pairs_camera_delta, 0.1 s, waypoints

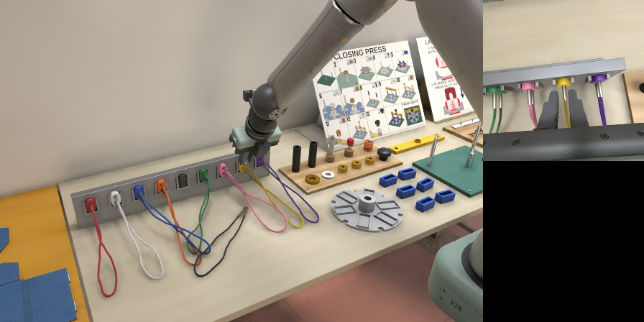R 12 -6 1050, -22 53 82, 90 -22 38, 13. Camera 606, 0 -87 -49

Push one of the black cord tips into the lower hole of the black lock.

position x=-10 y=+18 z=-69 rotation rx=+0.0 ry=+16.5 rz=+9.3
